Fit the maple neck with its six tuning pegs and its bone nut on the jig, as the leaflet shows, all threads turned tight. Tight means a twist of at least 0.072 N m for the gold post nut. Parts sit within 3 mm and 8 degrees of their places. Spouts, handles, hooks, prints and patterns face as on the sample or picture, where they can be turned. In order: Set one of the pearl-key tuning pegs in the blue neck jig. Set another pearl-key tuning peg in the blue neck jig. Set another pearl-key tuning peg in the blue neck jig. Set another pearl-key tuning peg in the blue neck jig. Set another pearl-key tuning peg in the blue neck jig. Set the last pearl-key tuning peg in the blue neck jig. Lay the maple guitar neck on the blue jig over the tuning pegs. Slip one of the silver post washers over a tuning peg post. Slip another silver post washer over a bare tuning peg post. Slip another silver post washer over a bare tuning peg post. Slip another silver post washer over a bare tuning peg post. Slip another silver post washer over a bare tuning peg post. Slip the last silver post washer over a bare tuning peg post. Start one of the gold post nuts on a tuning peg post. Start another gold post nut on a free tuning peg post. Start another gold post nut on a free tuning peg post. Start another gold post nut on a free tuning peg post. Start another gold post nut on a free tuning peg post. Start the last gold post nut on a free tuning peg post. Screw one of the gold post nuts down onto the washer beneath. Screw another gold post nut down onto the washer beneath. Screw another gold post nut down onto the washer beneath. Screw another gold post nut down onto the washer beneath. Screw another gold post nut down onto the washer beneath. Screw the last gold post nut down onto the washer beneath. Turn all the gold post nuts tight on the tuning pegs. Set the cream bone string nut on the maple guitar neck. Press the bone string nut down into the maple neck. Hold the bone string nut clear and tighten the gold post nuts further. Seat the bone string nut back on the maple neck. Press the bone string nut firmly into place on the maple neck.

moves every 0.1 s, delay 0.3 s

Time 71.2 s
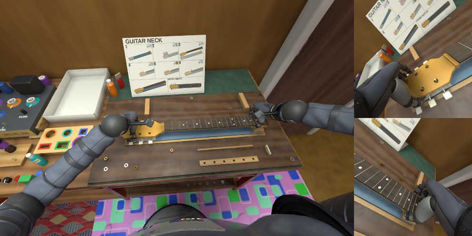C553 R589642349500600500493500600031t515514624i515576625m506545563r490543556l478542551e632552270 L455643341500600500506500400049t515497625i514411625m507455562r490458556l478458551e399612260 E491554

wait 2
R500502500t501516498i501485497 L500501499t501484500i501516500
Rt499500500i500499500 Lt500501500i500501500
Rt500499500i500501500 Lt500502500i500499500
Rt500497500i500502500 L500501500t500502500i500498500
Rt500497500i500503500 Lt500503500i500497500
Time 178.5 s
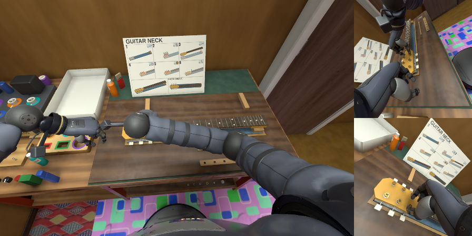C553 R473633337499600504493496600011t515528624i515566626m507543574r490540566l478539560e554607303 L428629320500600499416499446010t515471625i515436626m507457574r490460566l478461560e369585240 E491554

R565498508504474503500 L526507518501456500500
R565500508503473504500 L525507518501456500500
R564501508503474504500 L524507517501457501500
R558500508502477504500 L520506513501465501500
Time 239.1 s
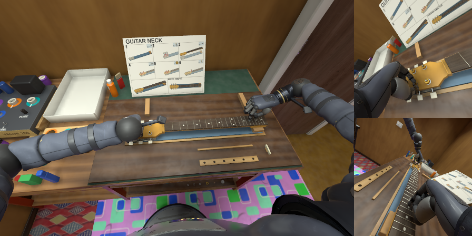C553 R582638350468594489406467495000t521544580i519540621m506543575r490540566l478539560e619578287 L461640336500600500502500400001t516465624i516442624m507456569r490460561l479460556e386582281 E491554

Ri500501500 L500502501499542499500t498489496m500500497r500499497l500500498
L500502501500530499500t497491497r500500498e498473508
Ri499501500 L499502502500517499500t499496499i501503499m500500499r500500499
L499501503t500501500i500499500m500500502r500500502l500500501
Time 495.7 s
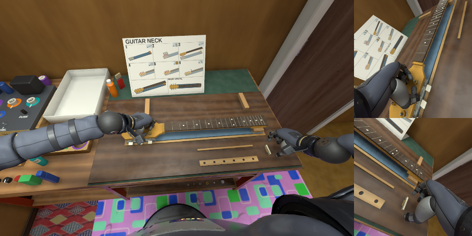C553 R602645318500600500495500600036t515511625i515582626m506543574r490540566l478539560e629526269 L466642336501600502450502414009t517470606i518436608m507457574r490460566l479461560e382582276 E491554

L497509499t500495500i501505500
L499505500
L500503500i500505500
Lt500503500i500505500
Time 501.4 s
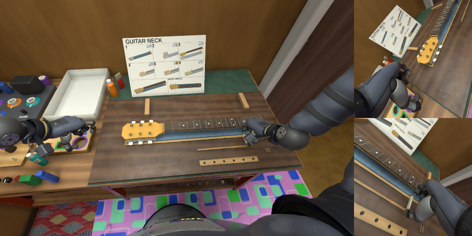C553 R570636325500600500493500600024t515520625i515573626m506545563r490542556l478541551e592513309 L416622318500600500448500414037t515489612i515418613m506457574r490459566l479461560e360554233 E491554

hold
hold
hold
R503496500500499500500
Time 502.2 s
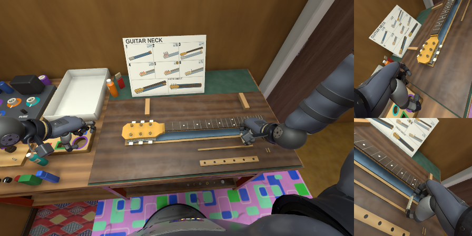C553 R570635325499600500492500600024t515520625i515573626m506545563r490542556l478541551e594510306 L416622318500600500448500415037t515489612i515418613m506457574r490459566l479461560e360554233 E491554

R516471500500493500500e515473460
R512478501500495500500e508480469
R508487502500497500500e504488480
R504495501
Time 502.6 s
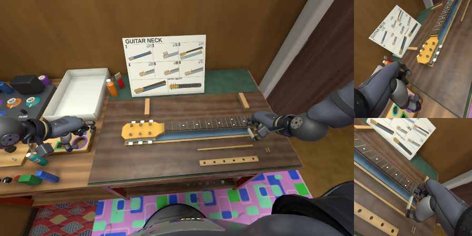C553 R577622326499600500482500598024t515520625i515573626m506545563r490542556l478541551e603499289 L416622318500600500448500415037t515489612i515418613m506457574r490459566l479461560e360554234 E491554

R502499501
R500501500
hold
hold
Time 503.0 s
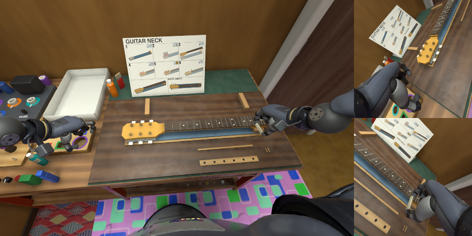C553 R579618326499600500480500598024t515520625i515573626m506545563r490542556l478541551e605496284 L416622318500600500448500415037t515489612i515418613m506457574r490459566l479461560e360554233 E491554

hold
R499501499500499500500
R494501496498498502500
R486502490496497505500e500500499
R479502484494496507500e500500500
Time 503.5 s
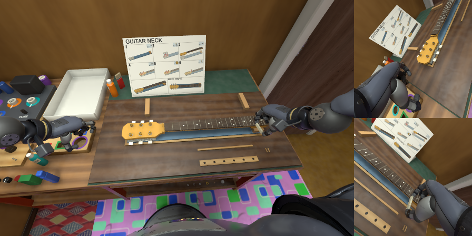C553 R579618326499600500479500598024t515520625i515573626m506545563r490542556l478541551e604496284 L416622318500600500448500414037t515489612i515418613m506457574r490459566l479461560e360554233 E491554

R476502481493495509500e502501498
R477502479492494510500e506503496
R480503479491494509500e509505495
R483503481491494508500e511507494
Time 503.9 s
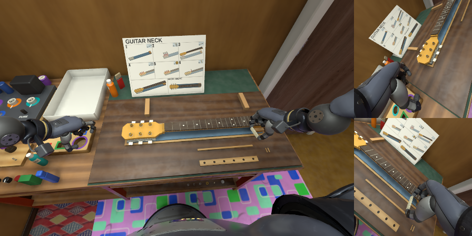C553 R571618320489599492473505596024t515520625i515573626m506545563r490542556l478541551e605496283 L416622318500600500448500414037t515489612i515418613m506457574r490459566l479461560e360554233 E491554

R485504483492494508500e513510493
R488505485492494507500e517513492
R490505487493495506500e524518487
R493504490494496505500e531525478
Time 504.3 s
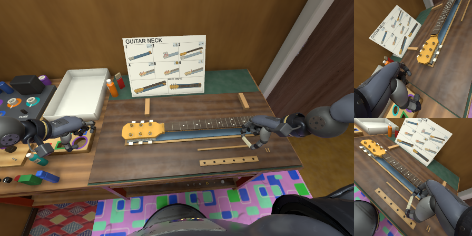C553 R562619311478595479464513592024t515520625i515573626m506545563r490542556l478541551e609499282 L416622318500600500448500414037t515489612i515418613m506457574r490459566l479461560e360554233 E491554

R496504494496497504500e535532471
R499504496497498502500e534536469
R497504496497498502500e529537472
R497504497497498502500e522534477
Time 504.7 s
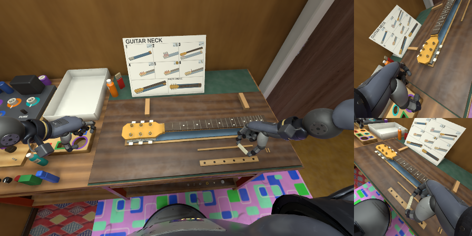C553 R559621307473591469457517589024t515520625i515573626m506545563r490542556l478541551e621509273 L416622318500600500448500415037t515489612i515418613m506457574r490459566l479461560e360554233 E491554

R496504497497498502500e516530482
R497504498497498502500e511523488
R498503498498498502500e506516493
R498502498498499501500t502515497r500501500
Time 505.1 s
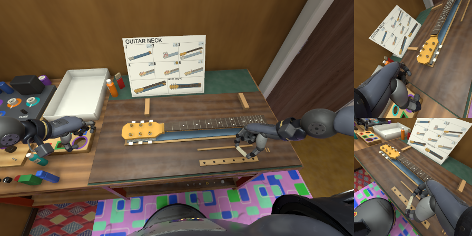C553 R558622305471589464454520586024t515520625i515573626m506545563r490542556l478541551e630524263 L416622318500600500448500414037t515489612i515418613m506457574r490459566l479461560e360554233 E491554

R499502499499499501500
hold
R500501500500500500500
hold
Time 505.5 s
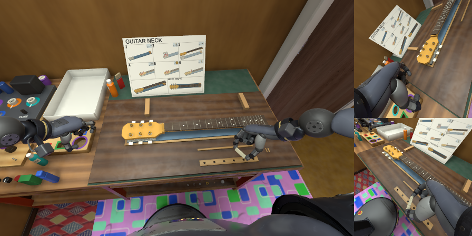C553 R557622304470587461451521585024t516520625i515573626m506545563r490543556l478541551e632529261 L416622318500600500448500414037t515489612i515418613m506457574r490459566l479461560e360554233 E491554

hold
hold
R499502500e502502498
Re501505499
R498503499501500499500e502505498
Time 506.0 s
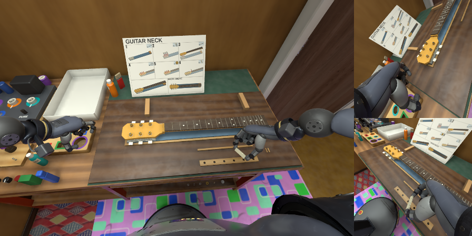C553 R557622304470587461451521585024t516520625i515573626m506545563r490543556l478541551e632529261 L416622318500600500448500414037t515489612i515418613m506457574r490459566l479461560e360554233 E491554

R498503499502500499500e502506497
R497504498502500499500e502508497
R496506498502500498500e503511497
R494507499503500497500e503515498
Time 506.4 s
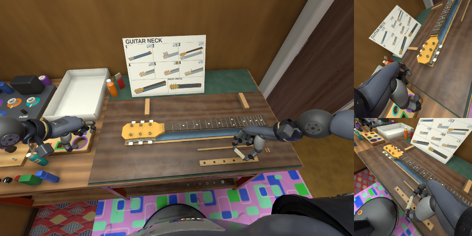C553 R556623304471588462452520585024t516520625i515573626m506545563r490543556l478541551e633531260 L416622318500600500448500414037t515489612i515418613m506457574r490459566l479461560e360554233 E491554

R492507500504500497500e503519498
R491509501504500497500e503524499
R489510504505500497500e503527501
R486511507506501496500
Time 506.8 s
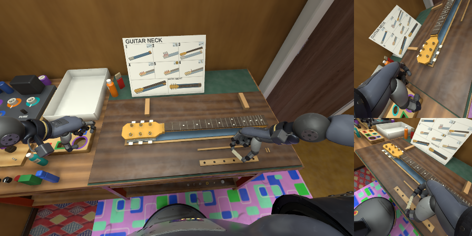C553 R554626304474590466452519586024t516520625i515573626m506545563r490543556l478541551e634537259 L416622318500600500448500415037t515489612i515418613m506457574r490459566l479461560e360554233 E491554

R481512513507502494500
R477510520508504493500e493552516
R474506526508506494500e487552522
R473500530508507494500e481548529
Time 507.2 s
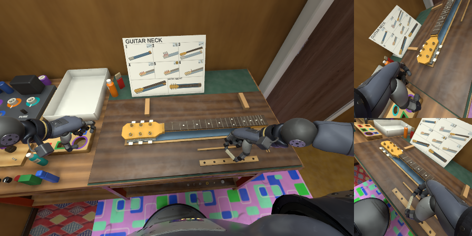C553 R548630307479594474455514588024t516520625i515573626m506545563r490543556l478541551e635553261 L416622318500600500448500414037t515489612i515418613m506457574r490459566l479461560e360554234 E491554

R473496531507509493500e476543535
R474490532507510493500e472534539
R475486531506510494500e469526540
R476483528505510495500e468518540
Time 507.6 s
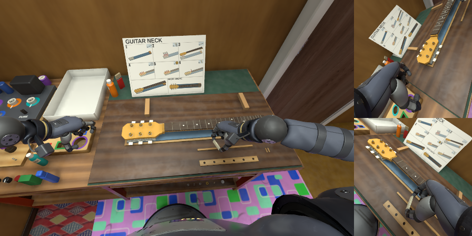C553 R537630320487598486465508593024t516520625i515573626m506545563r490543556l478541551e627574273 L416622318500600500448500414037t515489612i515418613m506457574r490459566l479461560e360554233 E491554

R478481526504509495500e468510539
R481480522503508495500t500515497e469504536
R483481519503508496500e471500532
R485482516503507496500e474497528
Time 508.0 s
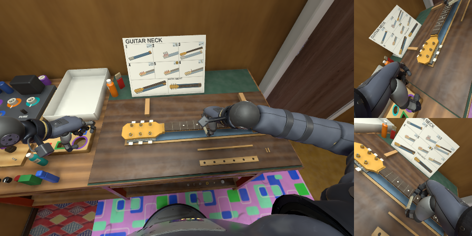C553 R526622335494600496481503598024t516520625i515573626m506545563r490543556l478541551e614582290 L416622318500600500448500414037t515489612i515418613m506457574r490459566l479461560e360554233 E491554

R487483513502506497500e477495523
R490487509501505498500e482495517
R493491506501503498500
R497496503
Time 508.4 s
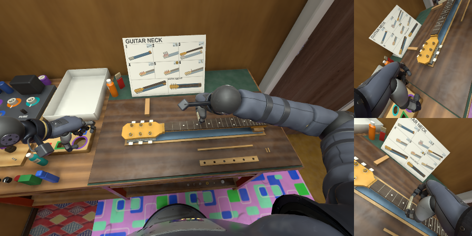C553 R521615341499600499491501600024t515520625i515573626m506545563r490543556l478541551e603581303 L416622318500600500448500414037t515489612i515418613m506457574r490459566l479461560e360554233 E491554

hold
hold
R495504500
R488509500
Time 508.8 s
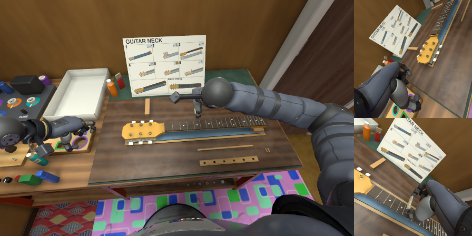C553 R519612342500600500493500600024t515520625i515573626m506545563r490543556l478541551e600580306 L416622318500600500448500414037t515489612i515418613m506457574r490459566l479461560e360554233 E491554

R476517499
R466524499
R457530499
R452534499500500501500e456519509
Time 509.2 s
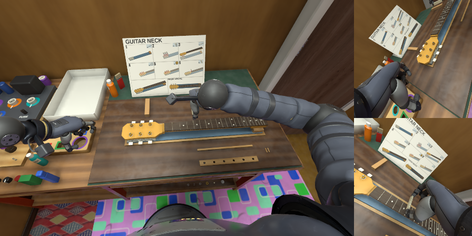C553 R512617342500600500493500600024t515520625i515573626m506545563r490543556l478541551e595583308 L416622318500600500448500414037t515489612i515418613m506457574r490459566l479461560e360554234 E491554

R454532499
R461526500
R473519499
R484512499
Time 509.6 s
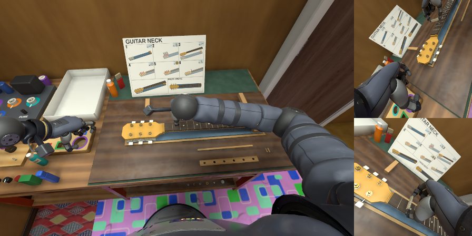C553 R493630343500600499493501600024t515520625i515573626m506545563r490543556l478541551e577592312 L416622318500600500448500415037t515489612i515418613m506457574r490459566l479461560e360554233 E491554

R493506500
hold
hold
hold
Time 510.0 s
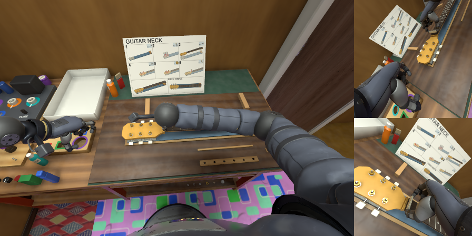C553 R486634343500600500493500600024t515520625i515573626m506545563r490543556l478541551e569595312 L416622318500600500448500415037t515489612i515418613m506457574r490459566l479461560e360554233 E491554

hold
R499504500t501519496i502480495
R499506500t501520495i502479494
R499507500i503479494
R500506500t501521495
R500505500
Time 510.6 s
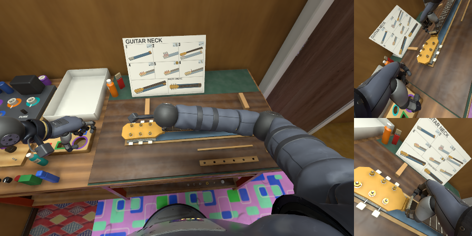C553 R486635343499600500493500600023t515520625i515573625m506545563r490543556l478541551e569595311 L416622318500600500448500414037t515489612i515418613m506457574r490459566l479461560e360554233 E491554

R501503500
hold
R502501500
hold
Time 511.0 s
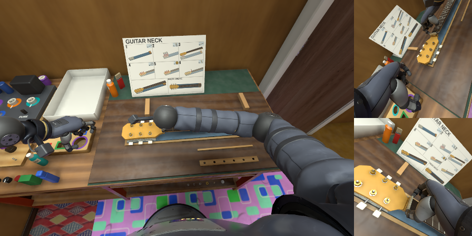C553 R486637343500600500493500600023t515520624i516572625m506545563r490543556l478541551e569596311 L416622318500600500448500414037t515489612i515418613m506457574r490459566l479461560e360554233 E491554

hold
R500502500
R500503500
R500504500
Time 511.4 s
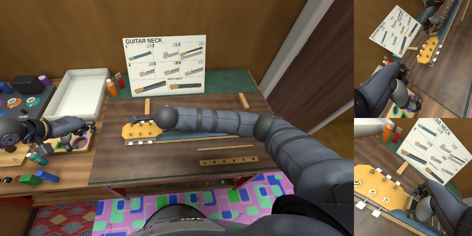C553 R486637343499600500493500600023t515520624i516572625m506545563r490543556l478541551e569596311 L416622318500600500448500414037t515489612i515418613m506457574r490459566l479461560e360554233 E491554

Rt503521495
R500502500
R500502500
hold
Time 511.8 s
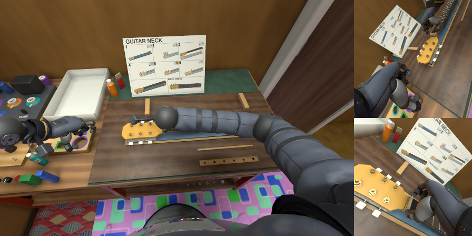C553 R486638343500600500493500600023t515520624i516572625m506545563r490543556l478541551e569596311 L416622318500600500448500414037t515489612i515418613m506457574r490459566l479461560e360554234 E491554

hold
hold
Rt501511498i501490498
Rt499500500i500499500
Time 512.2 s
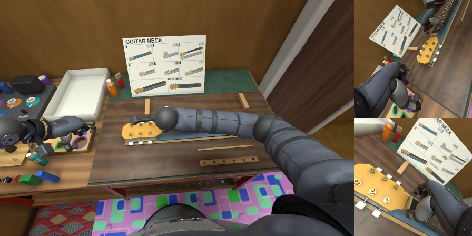C553 R486638343500600500493500600024t516520625i516572625m506545563r490543556l478541551e569596311 L416622318500600500448500414037t515489612i515418613m506457574r490459566l479461560e360554233 E491554

Rt500498500i500501500
Rt500497500i500502500
Rt500497500i500504500
Rt500493500i500508500m500499503r500499502l500499501
Rt500495500i500506500m500499506r500498504l501497503
Rm500498507r500499503l501498505
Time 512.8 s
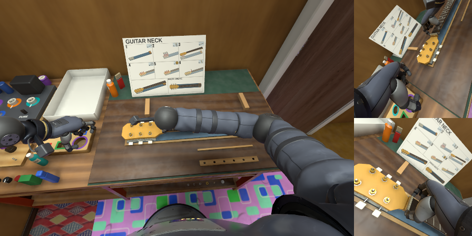C553 R486638343500600500493500600028t515517625i516574625m506545563r490543556l478541551e569596311 L416622318500600500448500414037t515489612i515418613m506457574r490459566l479461560e360554233 E491554

Rm500500506r500499506
Rm500500505
Rr500499505l500500502
R500500500m500500502r500500502
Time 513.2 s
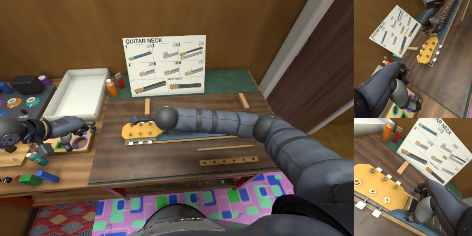C553 R486638343500600500493500600035t515512625i516581625m506543570r490541560l479539555e569596311 L416622318500600500448500414037t515489612i515418613m506457574r490459566l479461560e360554233 E491554

Rr500500502l500500502
hold
R500498500l501500502
R500493500
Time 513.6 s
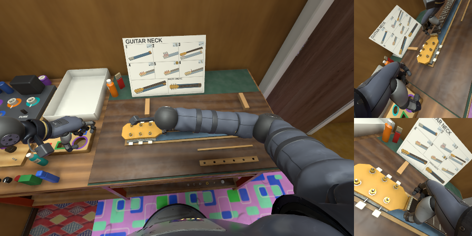C553 R486638343500600500493500600036t515511625i516581625m506544574r490540565l478539557e569596311 L416622318500600500448500414037t515489612i515418613m506457574r490459566l479461560e360554233 E491554

R500489500e499493505
R500488500e499492506
R500490500
hold
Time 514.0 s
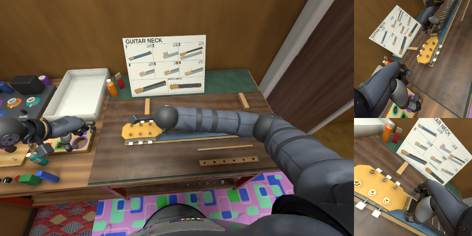C553 R486636343499600500493500600036t515511625i516581625m506544574r490540566l479539559e569595312 L416622318500600500448500414037t515489612i515418613m506457574r490459566l479461560e360554233 E491554

hold
hold
Rt504503500i500505500m500500501
Rt530519498i501519498m499499515r500499505l500500501
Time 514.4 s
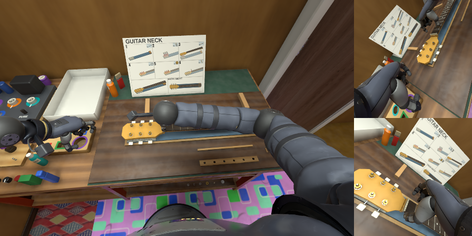C553 R486632343499600500493500600036t515511625i516581625m506544574r490540566l479539559e569593313 L416622318500600500448500415037t515489612i515418613m506457574r490459566l479461560e360554233 E491554

Rt550542486i505541489m498528546r498509534l500500514
Rt548561468i508550477m497581544r494551553l492521540
Rt518568456i509536479m499601513r493595530l483564537
Rt488555462m500575485r494587500l479577512
Rt484529480i503508492r499549482l488556489
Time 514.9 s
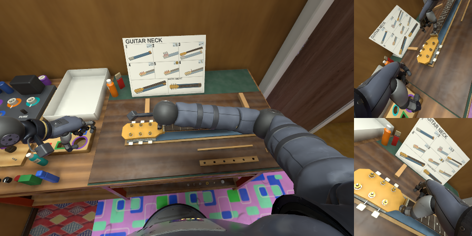C553 R486632343500600500493500600030t557539618i518613620m505555610r490542590l479538569e569594313 L416622318500600500448500414037t515489612i515418613m506457574r490459566l479461560e360554233 E491554

Rt491508497i500501500m501506495l497520489
Rt498492507i494479517m500480512r501494504l500503497
Rt494479512i491445528m499432515r502457516l503479511
Rt483466511i492421521m501405481r505414497l511440506
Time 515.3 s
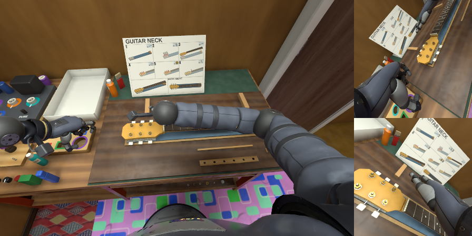C553 R486632343499600500493500600027t559602576i526641600m504647608r483638604l459616592e569594313 L416622318500600500448500414037t515489612i515418613m506457574r490459566l479461560e360554233 E491554

Rt471458501i497437507m502425454r506417460l516427477
Rt473465494i500464498m503467455r506451451l513449460
Rt482479492i501488498r502487469
Rt492491496m500499493l503498487
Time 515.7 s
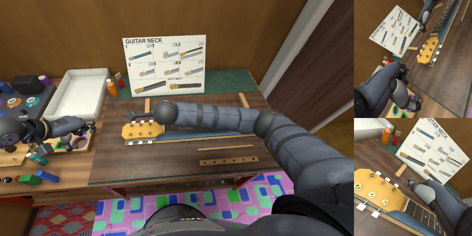C553 R486632343500600500493500600000t546576589i515575629m504559609r486568613l467571603e569594313 L416622318500600500448500414037t515489612i515418613m506457574r490459566l479461560e360554233 E491554

Rt497497498i501497499r500500494l502500494
R501501499502500501500t498498499i500496499m500500499l501501496
R501502498506501502500i500496499l500501497
R502504498510501503500t498498499
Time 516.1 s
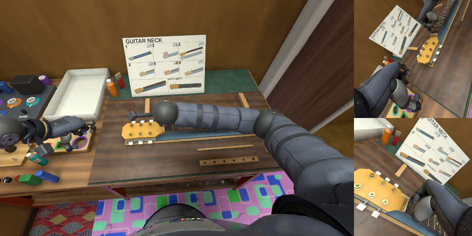C553 R486632343500600500493500600000t524547582i517553626m506543575r490539571l477538564e569594313 L416622318500600500448500414037t515489612i515418613m506457574r490459566l479461560e360554233 E491554

R502505497514500505500
R502505496516500506500
R502505496516500506500
R501506497513499505500
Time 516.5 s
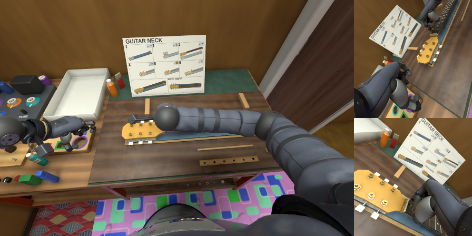C553 R487633343495599514494486599000t522544580i517549625m506543574r490540566l478539560e572596310 L416622318500600500448500415037t515489612i515418613m506457574r490459566l479461560e360554233 E491554

R500508498508499503500
R500508499
R500509500e500500500
R501509500
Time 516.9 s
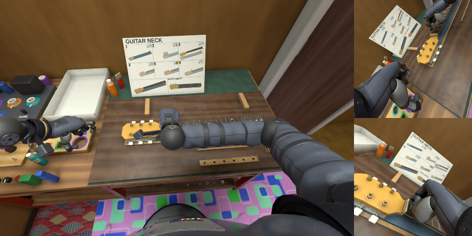C553 R487635342489594531495468595000t521544580i517548625m506543574r490540566l478539560e575600307 L416622318500600500448500415037t515489612i515418613m506457574r490459566l479461560e360554233 E491554

R501509500
R501512500
R500515500
R501516501i500499500
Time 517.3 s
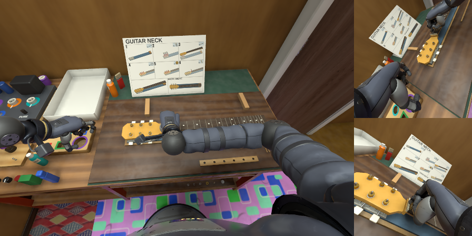C553 R487637342488594533495466594000t521544580i517548625m506543574r490540566l478539560e575600307 L416622318500600500448500414037t515489612i515418613m506457574r490459566l479461560e360554234 E491554

R501516501498500499500
hold
hold
hold
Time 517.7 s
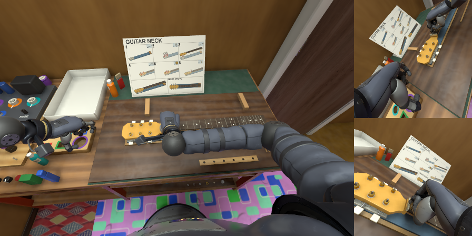C553 R486637343487593534495465594000t521544580i517548625m506543574r490540566l478539560e575600307 L416622319500600500448501414037t515489612i515418613m506457574r490459566l479461560e360554235 E491554

R501510500
R501505500
R500499501497500498500
R500494501495500498500
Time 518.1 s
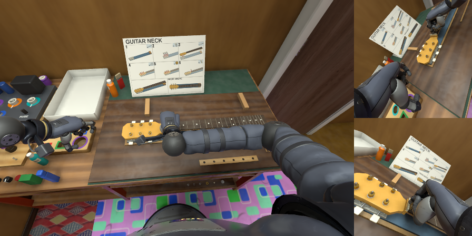C553 R486637343487593534495465594000t521544580i517549625m506543574r490540566l478539560e575600307 L416622318500600500448501415037t515489612i515418613m506457574r490459566l479461560e360554234 E491554

R499492502491501497500
R499493503487501495500e492488511
R498495503484500494500
R498494504484500494500
